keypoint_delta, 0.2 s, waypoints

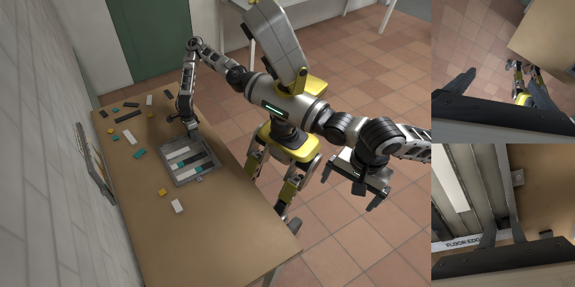R -174 947 887, 0 100 0, -47 0 88, 29. L 302 598 342, 0 100 0, -72 0 69, 110. Base. Camera 975, -4 75 66, 100 5 0

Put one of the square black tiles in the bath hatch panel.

R500500500505500491495500509 L499501500 B500500500
